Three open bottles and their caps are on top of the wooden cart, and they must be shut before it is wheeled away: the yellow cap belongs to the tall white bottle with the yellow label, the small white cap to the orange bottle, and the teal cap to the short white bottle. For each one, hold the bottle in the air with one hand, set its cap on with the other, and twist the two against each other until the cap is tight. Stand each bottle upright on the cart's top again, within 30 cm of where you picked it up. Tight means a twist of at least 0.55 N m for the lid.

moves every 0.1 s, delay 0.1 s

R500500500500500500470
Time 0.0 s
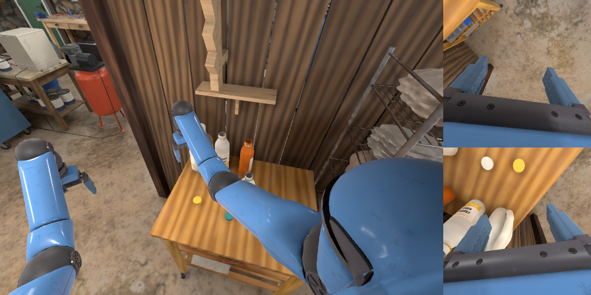C544 R464656396500600500413500450094e502621330 L370654343500600500413500450094e408620277

R501505497
R502512493
R503526487
R504542481
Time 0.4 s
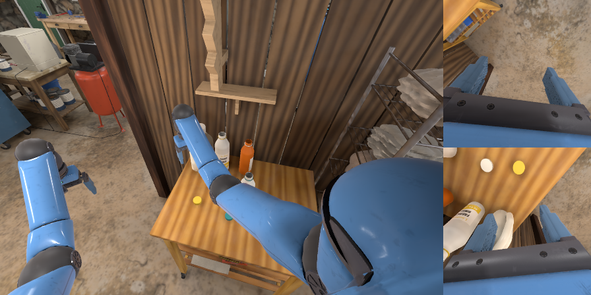C544 R464662393500600500413500450064e503626327 L370654343500600500413500450094e408620277

R505553479
R505557480
R504560482
R503561486
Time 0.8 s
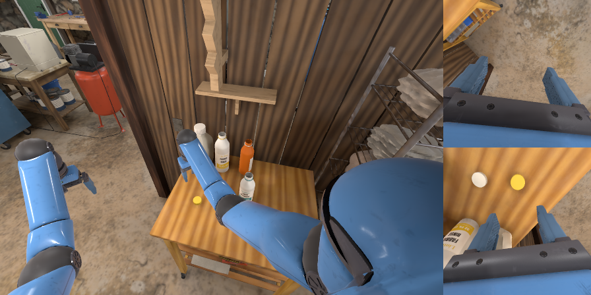C544 R466691384500600500413500450064e507637317 L370654343500600500413500450094e408620277

R502559490
R502555493
R501543496
R500527498
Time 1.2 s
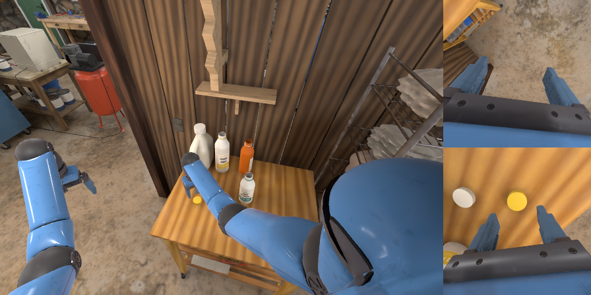C544 R467712381500600500413500450064e508639314 L370654343500600500413500450094e408620277

R500513500
R500504500
hold
hold
R500500500
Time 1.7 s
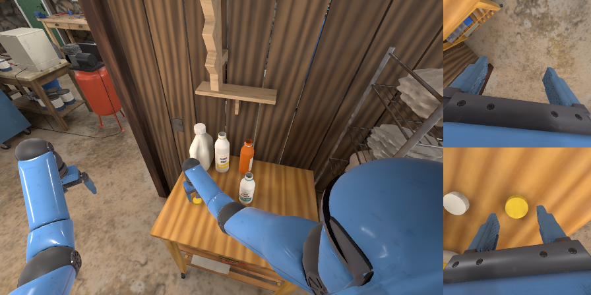C544 R467715381500600500413500450064e508639315 L370654343500600500413500450094e408620277

R500506500
R501512499
R501518499
R501520500
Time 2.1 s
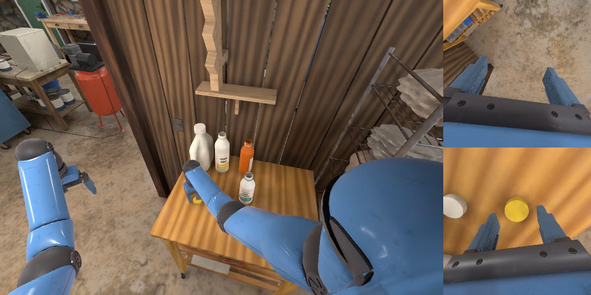C544 R467720381500600500413500450064e507637316 L370654343500600500413500450094e408620277

R500515500
R500509500
R500504500
R500501500
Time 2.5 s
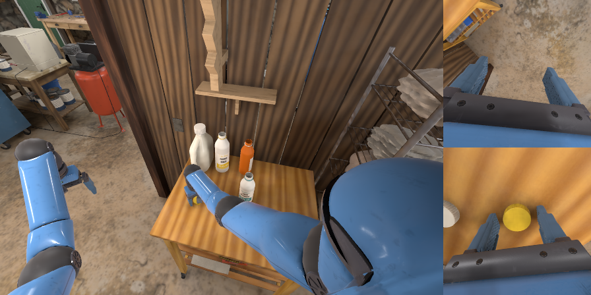C544 R467725381500600500413500450064e506635319 L370654343500600500413500450094e408620277

hold
R500499499500500500460
R500499500500500500460
R500500500500500500460
hold
R500499500500500500460
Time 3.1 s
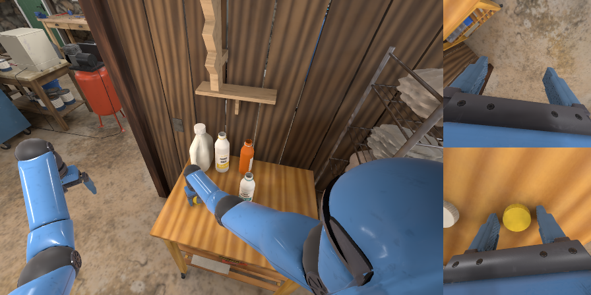C544 R467725381500600500413500450049e506635319 L370654343500600500413500450094e408620277

R500499500500500500460
R500500500500500500490
R501500499500500500490
R501499499500500500490
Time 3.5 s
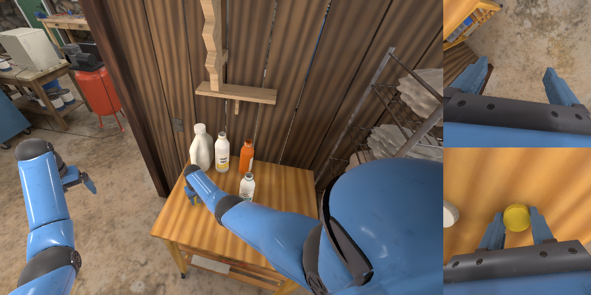C544 R467725381500600500413500450043e506635319 L370654343500600500413500450094e408620277

hold
hold
hold
hold
R499495499
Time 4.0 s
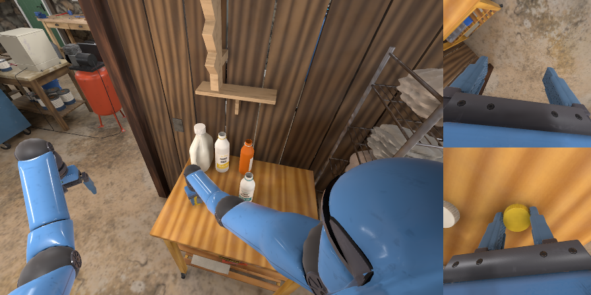C544 R467725381500600500413500450043e506635318 L370654343500600500413500450094e408620277

R498490496
R494488485
R491488473
R488494465
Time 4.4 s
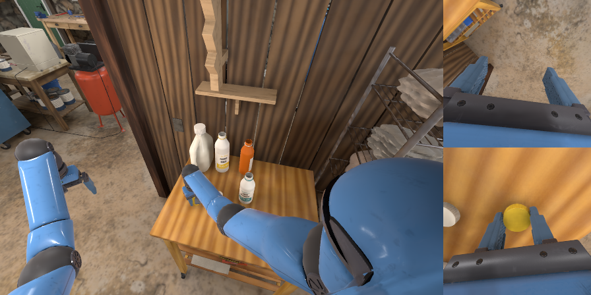C544 R464720373500600500413500450043e508642310 L370654343500600500413500450094e408620277

R487502463
R490509472 L500499499
R494512483
R497511492
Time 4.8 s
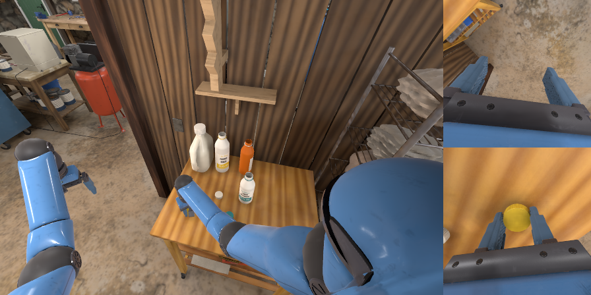C544 R460724362500600500413500450043e509646303 L370653343500600500413500450094e408620277

R499508497500500500522
R500504500
hold
hold
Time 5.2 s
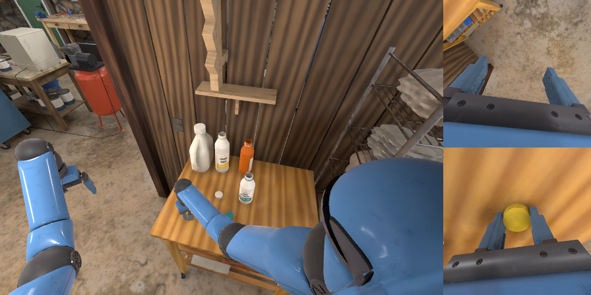C544 R460725362500600500413500450043e509646302 L370654343500600500413500450094e408620277

hold
hold
R500498500
R500490500
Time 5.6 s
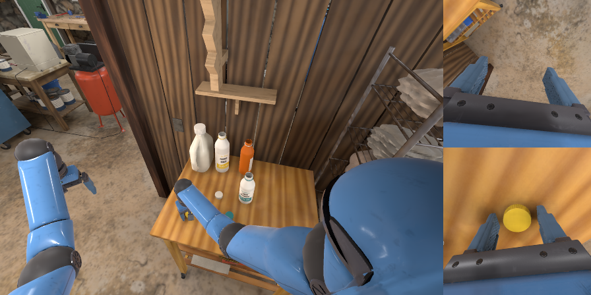C544 R460725362500600500413500450065e509646302 L370654343500600500413500450094e408620277

R502482501
R509479506500501500500
R518480514500502500500
R530487524500503500500
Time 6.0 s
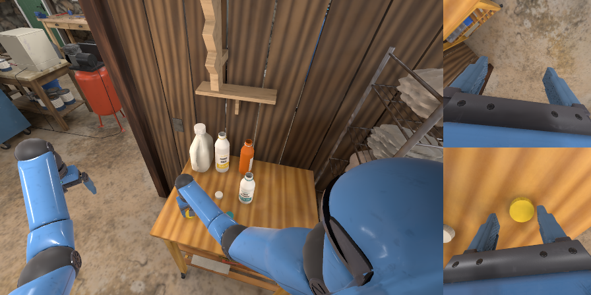C544 R466716367500600500412500452065e512648302 L370654343500600500413500450094e408620277

R540494531500505500500
R543497534500505500500
R543499534500505500500
R540499532500505500500
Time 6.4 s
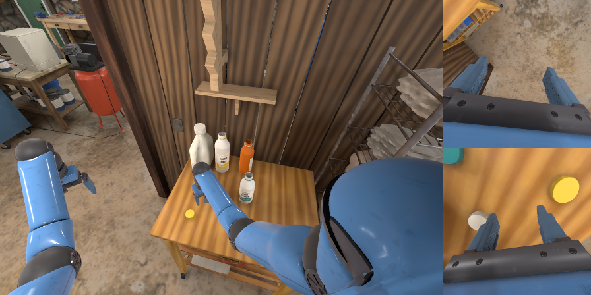C544 R482715380500600500409500458065e518646308 L370654343500600500413500450094e408620277

R535499527500504500500
R525499520501503499500
R516499512
R507499505500501500500
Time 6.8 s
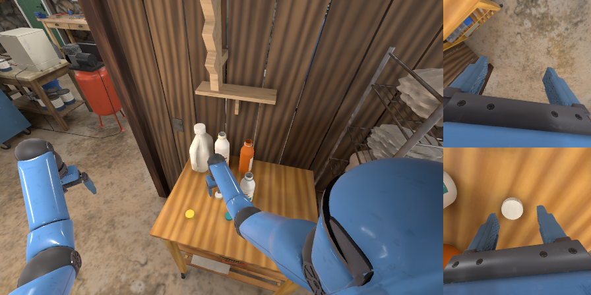C544 R494715389500600500407500462065e521643314 L370654343500600500413500450094e408620277

hold
hold
hold
hold
R501506500
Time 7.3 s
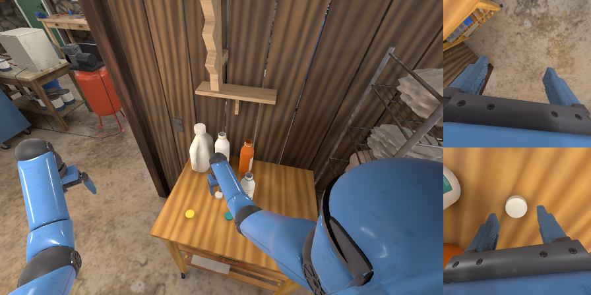C544 R495715389500600500407500463065e521643315 L370654343500600500413500450094e408620277

R501513500
R501518500
R501520500501499500500
R500516500
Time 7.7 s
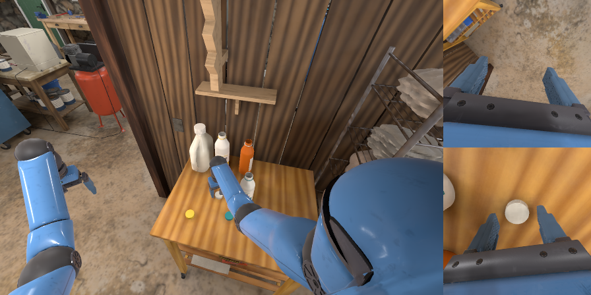C544 R495724389500600500407500462065e521642316 L370654343500600500413500450094e408620277

R500509499
R500504499
hold
R500499500
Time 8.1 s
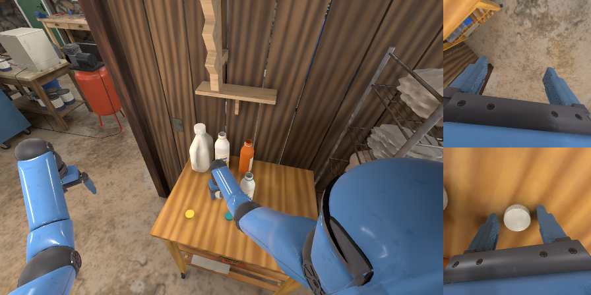C544 R495725389500600501407500462065e521641317 L370654343500600500413500450094e408620277

R500499500500500500460
R500500500500500500460
R500500500500500500460
R500499500500500500460
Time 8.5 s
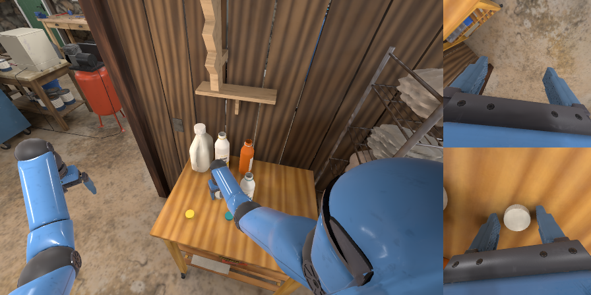C544 R495725389500600501407500462048e521641317 L370654343500600500413500450094e408620277

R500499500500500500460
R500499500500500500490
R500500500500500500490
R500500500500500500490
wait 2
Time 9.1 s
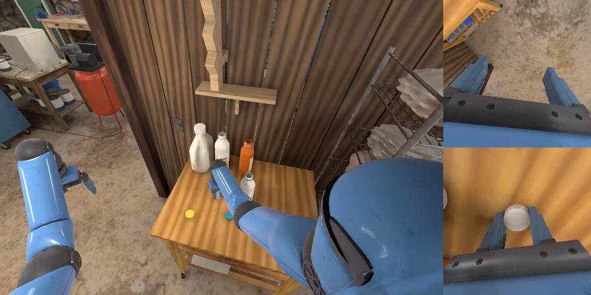C544 R495725389500600500407500462040e520641317 L370654343500600500413500450094e408620277

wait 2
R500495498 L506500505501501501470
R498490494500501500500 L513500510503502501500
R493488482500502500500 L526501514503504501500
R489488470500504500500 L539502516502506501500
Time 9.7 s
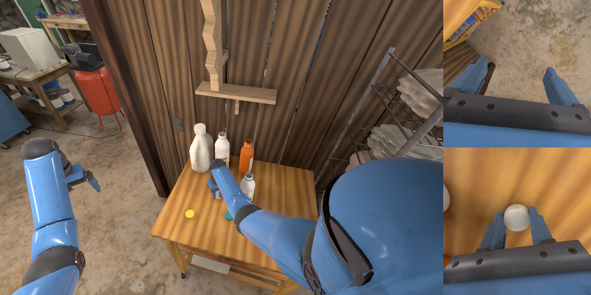C544 R494722386500600501407500464041e521645312 L376654347499600503412500453093e412622278

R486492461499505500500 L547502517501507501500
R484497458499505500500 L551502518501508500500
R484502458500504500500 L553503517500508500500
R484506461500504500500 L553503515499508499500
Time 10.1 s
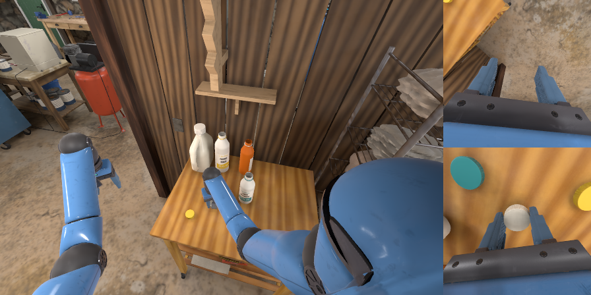C544 R487720368500600501404500470042e523653297 L398655355498600504407500464064e423624281

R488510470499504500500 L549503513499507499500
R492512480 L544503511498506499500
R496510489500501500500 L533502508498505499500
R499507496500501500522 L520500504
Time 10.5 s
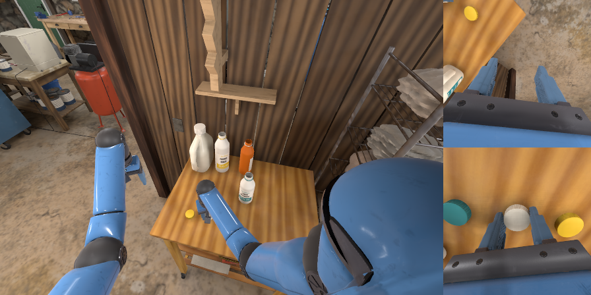C544 R483725358501600500403501475041e523655290 L418656360499600501404500474064e432623284

L509500501500501500500
R499500500 L502500500
hold
hold
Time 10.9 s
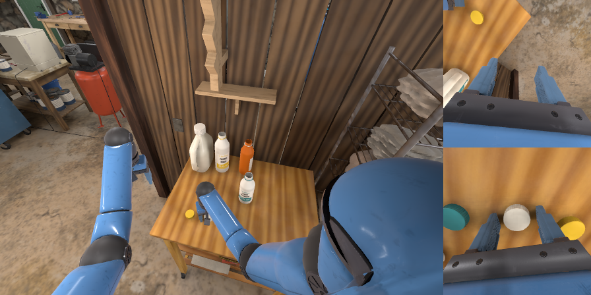C544 R483725358500600500403500475064e524655291 L420657360499600502403500474064e433623284

hold
hold
hold
R500491500500500500530 L507501500
R502480500 L516502500500501500500
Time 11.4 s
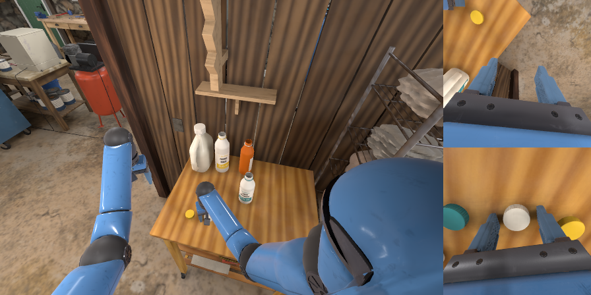C544 R483724358500600500403500475064e524655290 L421657360500600502403500474064e434623284

R510470500502498502500 L530504500500502500500
R520463501503496504500 L544505499500502500500
R531460503505494507500 L552506498500502500500
R540459505508492509500 L555506498500503500500
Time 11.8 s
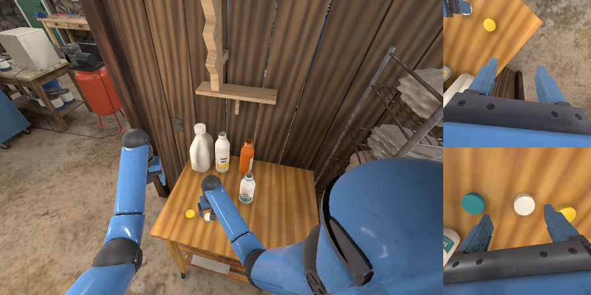C544 R493706359492599507406494467094e530657284 L442660360500600502403500478064e442625283

R544460505509491509500 L556507499500503500500
R543461505510491509500 L555506500500503499500
R542462507511490510500 L554506500499503499500
R541462509513490511500 L554506500499503500500
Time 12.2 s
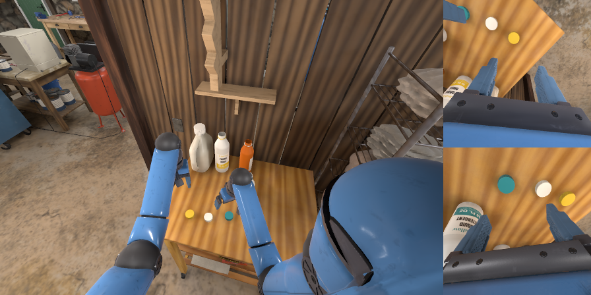C544 R510691361477596519412488454094e537659276 L463662360500600501402500482064e454625283

R541462511515490512500 L555505500500503500500
R541462512517489513500 L556504501500503499500
R542461513520488513500 L556504501500503499500
R542460515522488513500 L555503500500503500500
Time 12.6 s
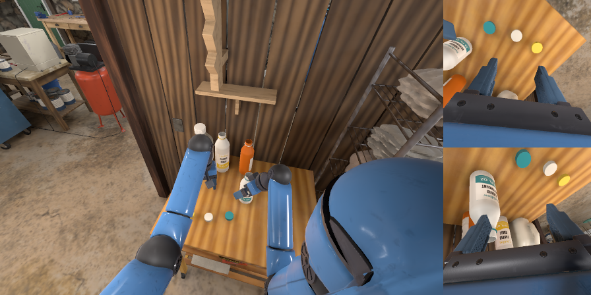C544 R530671367451579539426487434094e540659274 L491665360500600500401500487064e466620284

R541461516523489513500 L551504500500504500500
R539463515523490511500 L545504501500504499500
R530471511518493508500 L528503501500503499500
R518481507511496505500 L512502500
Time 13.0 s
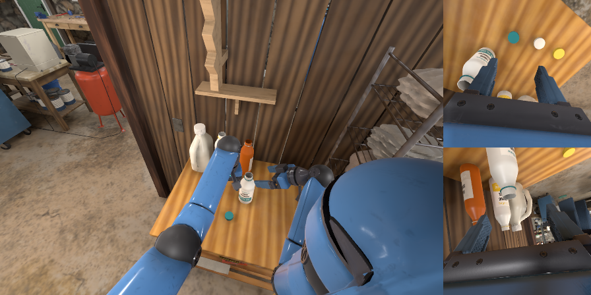C544 R545657372435556551437498422094e546658280 L507666360500600500400500492064e476611286

R507491504505499502500 L502501500500501499500
R501497501
hold
R500500500500500500500
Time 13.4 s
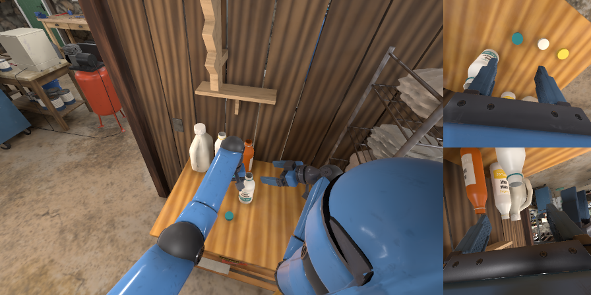C544 R547655373434554552437500422094e548658281 L508667360501600500400501492064e477611286

R501500500
hold
hold
R499501500 L500501500
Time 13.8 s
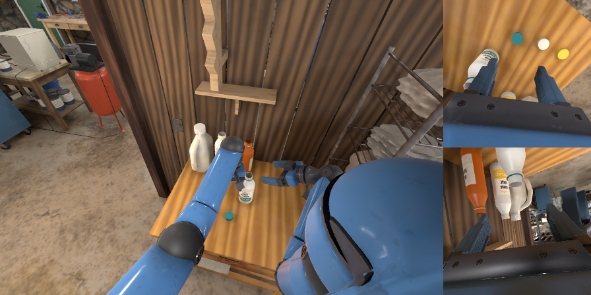C544 R546655373434554552437500422094e547658281 L508667360501600500400501492064e476611286

R499505499e500505500 L499505499e500507499
R499510499e500512500 L499511499e500513499
R500515500e500517501 L500516500e500518499
R501520501e500520500 L500520501e500520500
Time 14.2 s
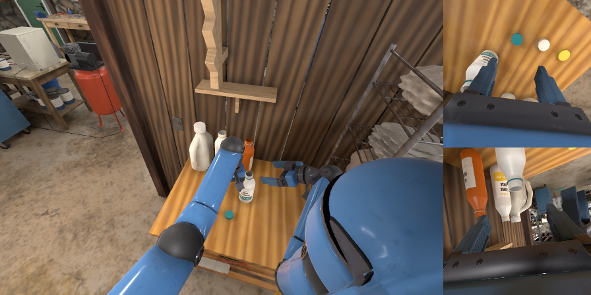C544 R546655373434554552437500422094e548658281 L508667360501600500400501492064e477611286

R501525500e499521499 L500525500e500522499
R500526500e499521498 L500525500e500521499
R499522500e499520499 L500521500e501520500
R499519499e500520500 L500519500e501520500
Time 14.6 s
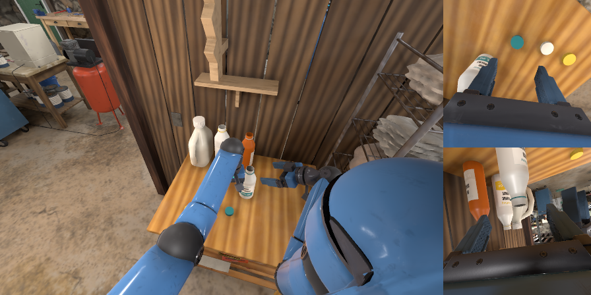C544 R546657373434554552437500422094e547658280 L508668360501600500400501492064e476611286

R500519499e500520500 L500520499e500521499
R500520500e500520500 L500520499e500521499
R500520500e500520500 L500520500e500520499
R500519500e500520500 L500519500e500520500
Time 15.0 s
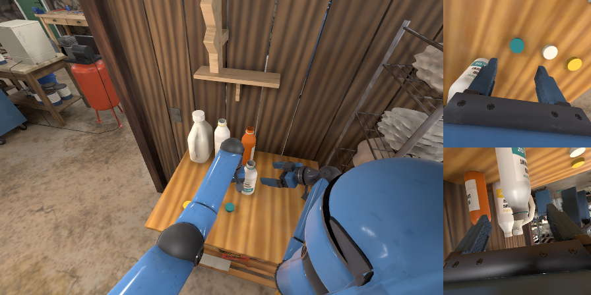C544 R546657373434554552437500422094e547658280 L508669360501600500400501492064e476611286

R500519500e500520500 L500519500e500520500
R500519500e500520500 L500520500e500520500
R500519500e500520500 L500519500e500520500
R500520500e500520500 L500519500e500521499
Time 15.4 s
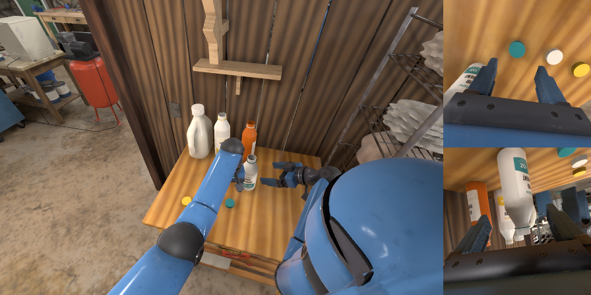C544 R546657373434554552437500422094e547657280 L508668360501600500400501492064e476610286

R500520499e500520500 L500520500e500521499
R500520499e500520500 L500521500e500521499
R500520500e500520500 L500520500e500521500
R500519500e500520501 L500518500e500521500
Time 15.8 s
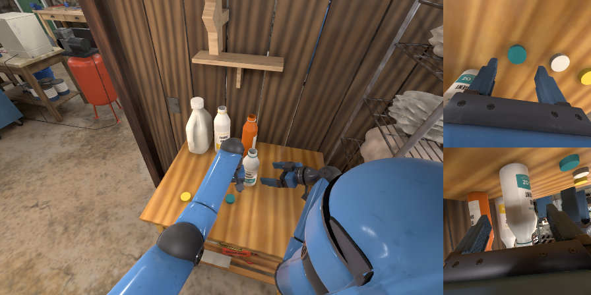C544 R546657373434554552437500422094e547658280 L508668360501600500400501492064e476611286

R500515500e501520502 L500515500e500521500
R500510500e501515502 L500510500e500516500
L500504500
hold
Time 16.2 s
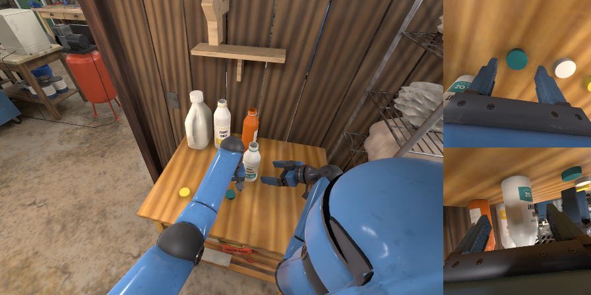C544 R546655373434554552437500422094e548658281 L508666360501600500400501492064e476611286

hold
R500501499
hold
hold
R494501504 L500503499
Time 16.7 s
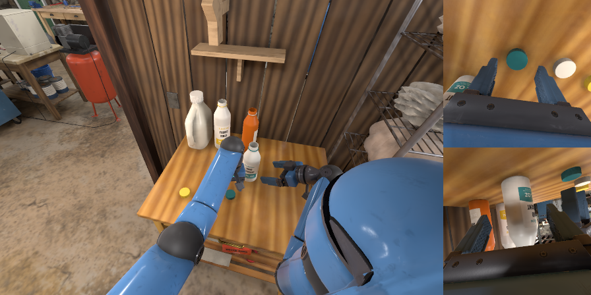C544 R546656373434554552437500422094e548658281 L508667360501600500400501492064e476611286

R486502509 L500507499501501501500
R476503517500500499500 L500513500
R468504524 L500519500
R467503525 L500519500
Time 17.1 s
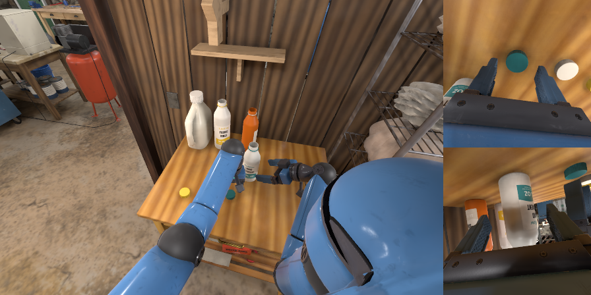C544 R536657381435555552438500422094e546658283 L508672360500600500400500493064e477611286

R471501522 L500516500
R480499516 L500510500
R488499510 L500506500
R494499504
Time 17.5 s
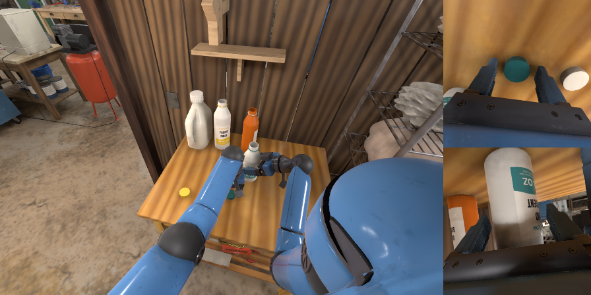C544 R527657388435555552438500422094e545657287 L508677360500600500400500493064e477611286

R498499501
L500500500
R500500500500500500460 L500500500500500500460
R500500500500500500460 L500500500500500500460
R500499500500500500460 L500500500500500500460
